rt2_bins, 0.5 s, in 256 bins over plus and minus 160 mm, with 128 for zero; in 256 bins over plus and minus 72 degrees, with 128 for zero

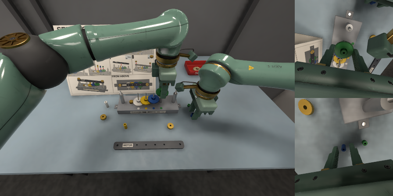R 443 -235 23, 0 0 -100, 99 -12 0, 29. L 514 -113 103, 0 0 -100, -99 12 1, 46. Base. Head -8 49. Camera 216 -11 413, 65 -9 -75, -14 -99 0

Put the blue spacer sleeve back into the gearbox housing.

0 128 128 124 128 128 128 188 128 128 125 128 128 128 172 128 128 128 128 128
